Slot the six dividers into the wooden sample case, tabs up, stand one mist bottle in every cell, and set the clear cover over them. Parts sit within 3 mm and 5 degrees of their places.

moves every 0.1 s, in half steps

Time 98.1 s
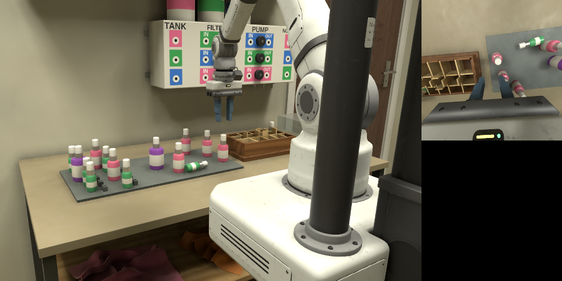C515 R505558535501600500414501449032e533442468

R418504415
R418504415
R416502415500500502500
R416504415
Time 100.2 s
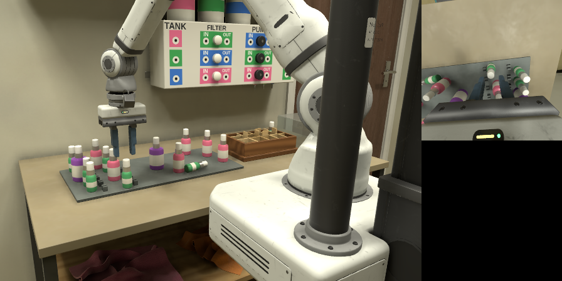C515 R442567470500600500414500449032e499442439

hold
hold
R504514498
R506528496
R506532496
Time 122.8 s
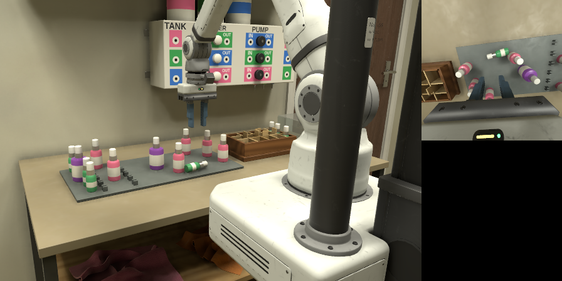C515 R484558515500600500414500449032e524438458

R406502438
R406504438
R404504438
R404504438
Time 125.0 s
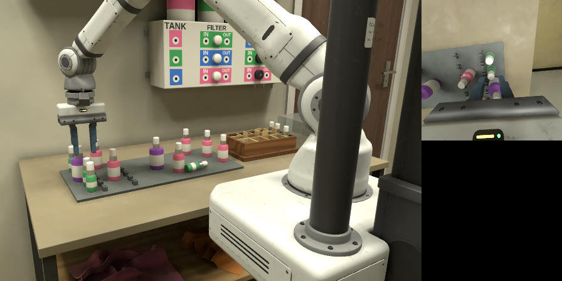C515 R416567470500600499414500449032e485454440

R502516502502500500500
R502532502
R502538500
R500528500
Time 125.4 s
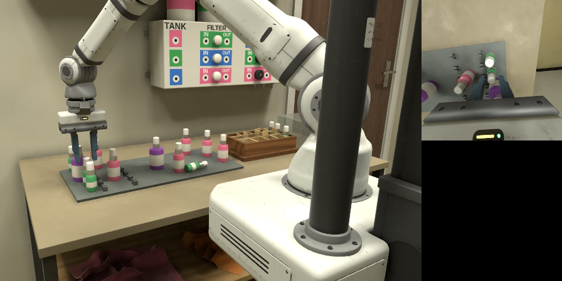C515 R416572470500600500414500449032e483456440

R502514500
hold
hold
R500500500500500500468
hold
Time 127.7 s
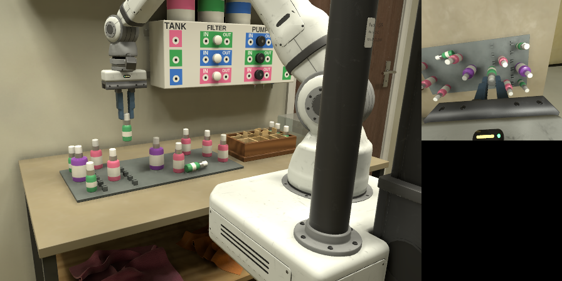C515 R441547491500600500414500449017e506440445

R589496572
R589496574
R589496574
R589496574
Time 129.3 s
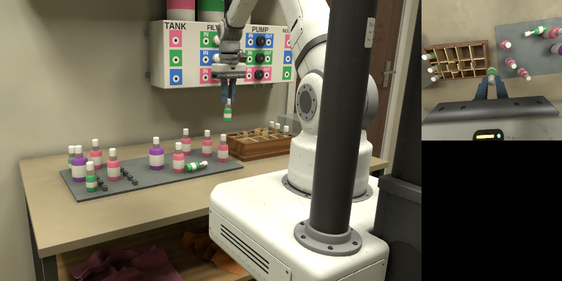C515 R513544552499600500414499448017e537444472

R589498574
R587498574
R589498574
R589500572
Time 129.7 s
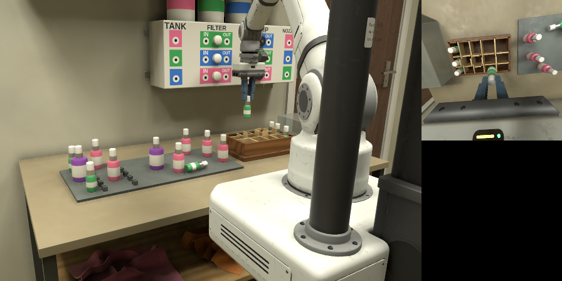C515 R531544568499600500414499448017e544452482

R583510567
R572520559
R551528543
R530528526
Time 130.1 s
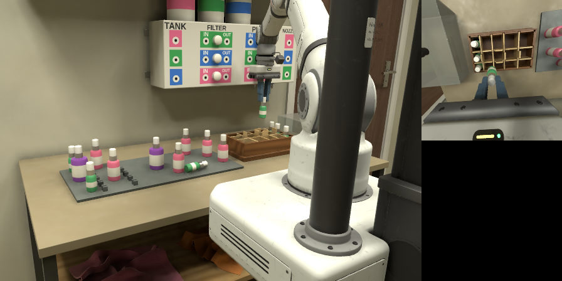C515 R546548580499600500414499449017e551462491

R511518509
hold
R500500500
hold
R500500500
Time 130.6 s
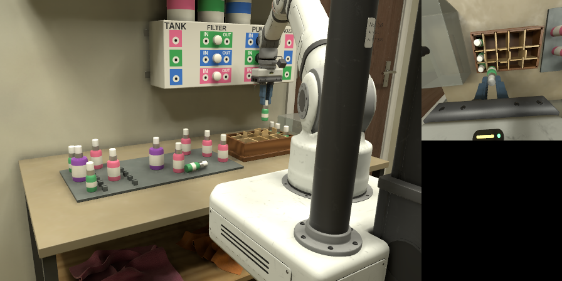C515 R547550581500600500414500448017e552464492

hold
hold
R500516500
R498534500500502498500
R498542500
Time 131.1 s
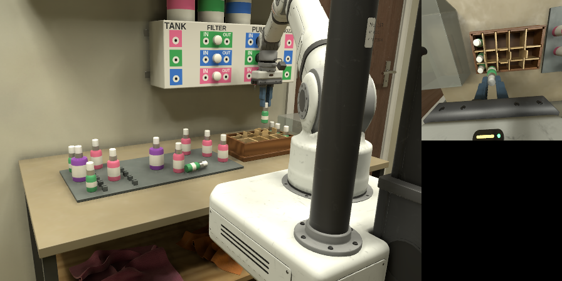C515 R547553581500600500414500449017e551465493

R498534500
R500528500
R500526500
R500526500
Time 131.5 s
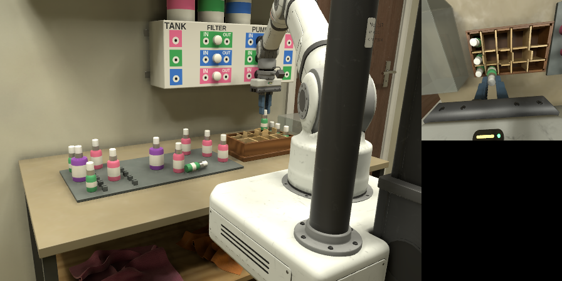C515 R547559581501600500414501449017e551468494

R500526500
R500528498
R500532500
R500532500
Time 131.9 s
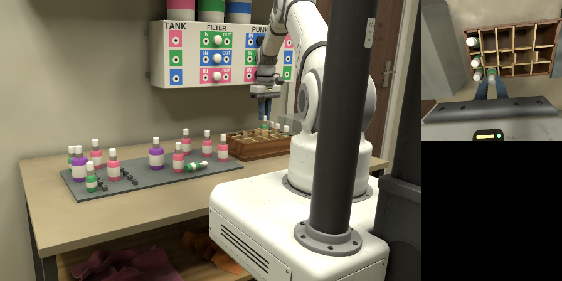C515 R547566581501600500414501449017e551470496

R500530500
R500524500
R500520500
hold
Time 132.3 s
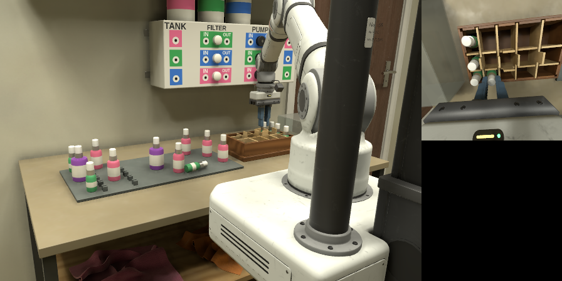C515 R547571581501600500414501449017e551473497

hold
hold
R500502500500500500510
R500502500500500500508
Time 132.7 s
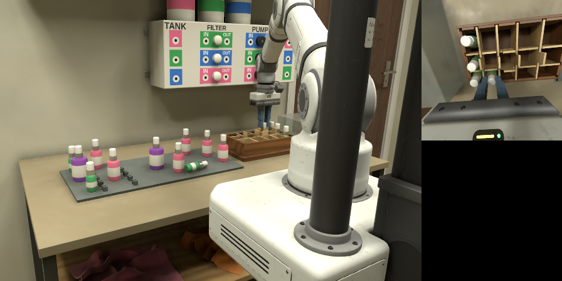C515 R547572581500600500414501449023e551473497

hold
hold
hold
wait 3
R500476500
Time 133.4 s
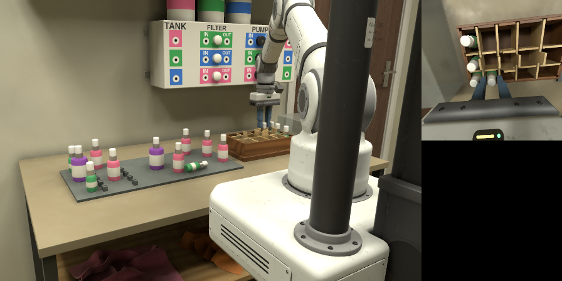C515 R547572581501600500414501449025e551473497

R498452496500500500507
R487432485
R470432470
R447444449
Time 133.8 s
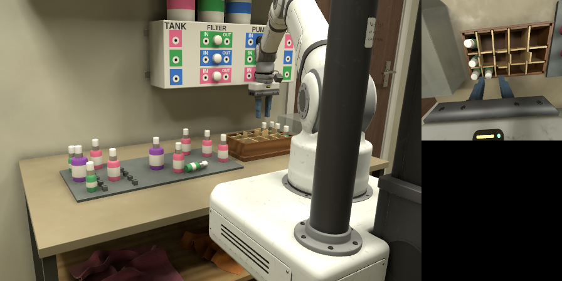C515 R544561579500600501414501449032e550465493

R427462433
R417482421
R414496419
R414502419
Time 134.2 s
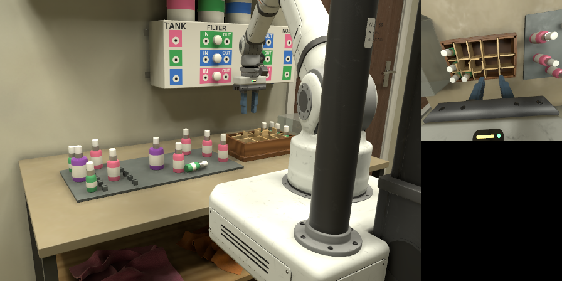C515 R528556564501600501414501449032e542453483

R414502419
R414502417
R414504417
R414504419
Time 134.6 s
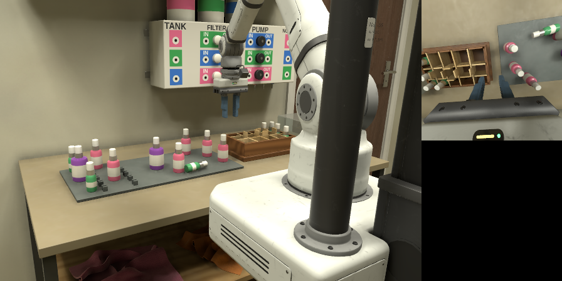C515 R511556547501600501414501449032e534446473

R412502420
R412502420
R414502419
R414504419
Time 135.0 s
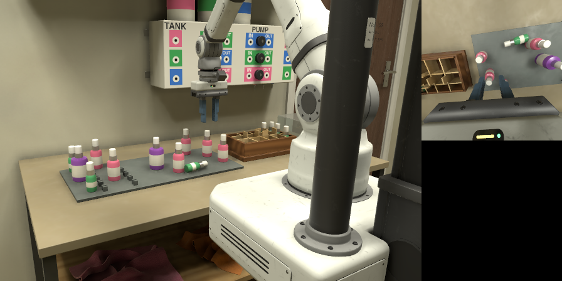C515 R493557531501600501414501449032e526441465

R414504419
R414504419
R414502419
R414502419
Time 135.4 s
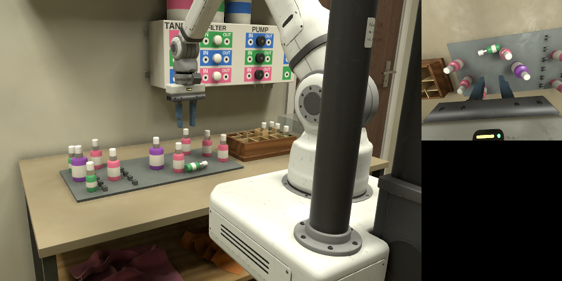C515 R476558514501600501414501449032e518439457

R414504419
R412504420498498502500
R412504420
R414502419500500502500
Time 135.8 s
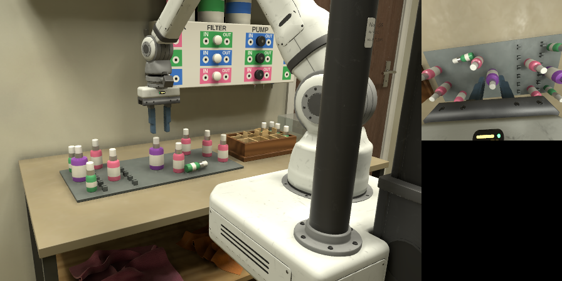C515 R458559497500600500414500449032e510439450

R414504419
R414502419
R414504419
R414504419
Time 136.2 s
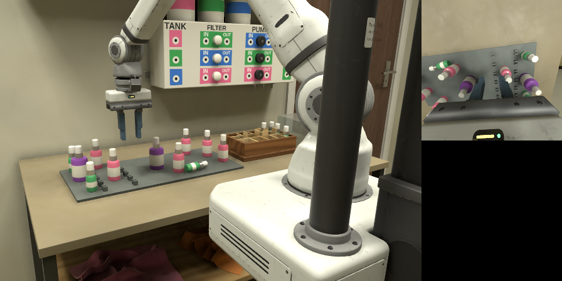C515 R441559481500600501414500449032e502441442

R415508421
R419516427
R430524435
R451528451
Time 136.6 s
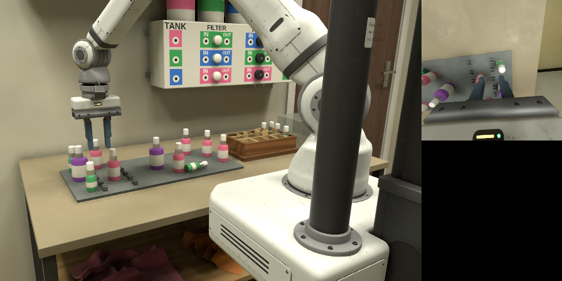C515 R425563466500600500414501449032e492446436

R470528472
R487520489
hold
hold
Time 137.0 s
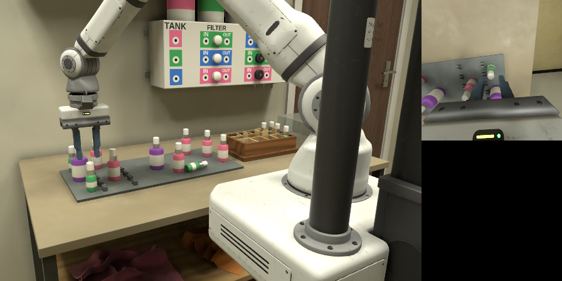C515 R421567462500600500414500449032e488449435

hold
hold
hold
hold
R502516500
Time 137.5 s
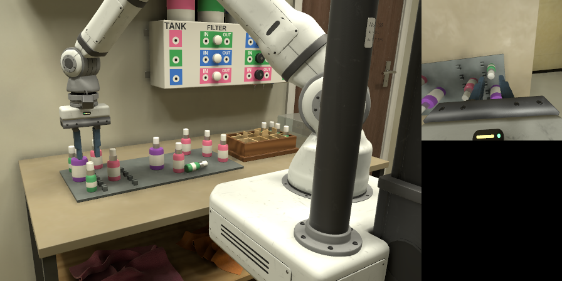C515 R421567462500600500414500449032e488449435

R502532500
R502538500
R502530500
R502516500
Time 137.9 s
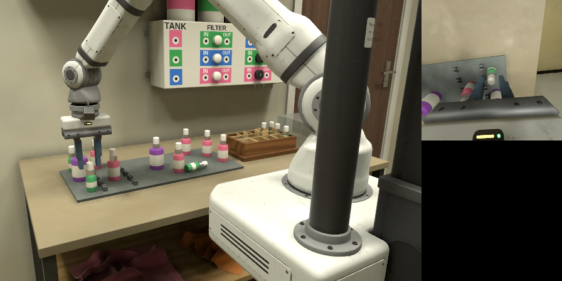C515 R421573462500600500414500449032e486452436

hold
hold
R500500500500498500468
hold
R500500500500500500500
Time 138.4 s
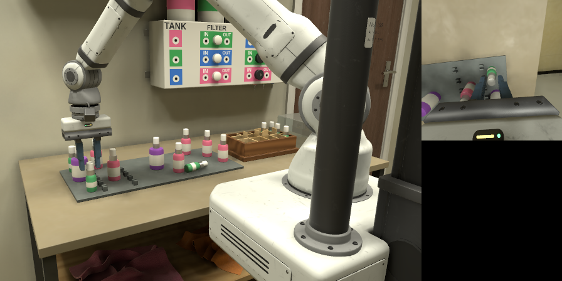C515 R421574462500600500414500448023e485452437

hold
hold
hold
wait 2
R500476498
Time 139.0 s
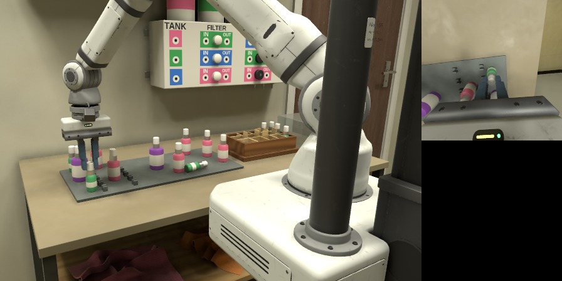C515 R421574462500600500414500449017e485452437

R502452500
R509432507
R521426521
R541432539
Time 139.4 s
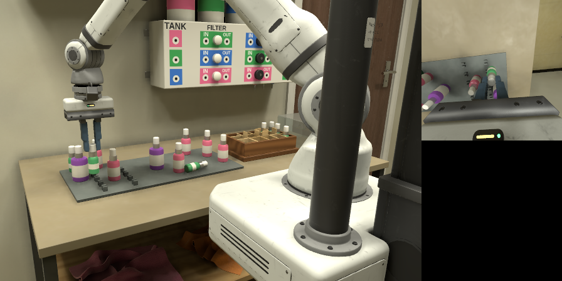C515 R424560464500600500414500449017e491446435

R562444558
R575464571
R579480577
R581490579
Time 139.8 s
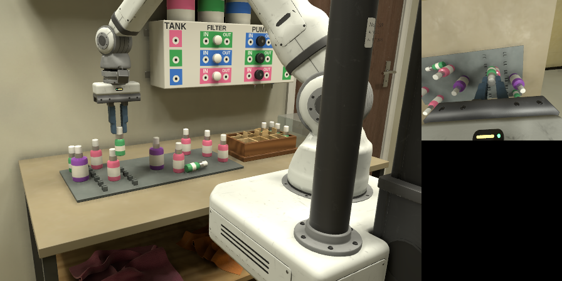C515 R439554479500600500414500449017e502440440

R581490579
R581492579
R581492579
R581492577
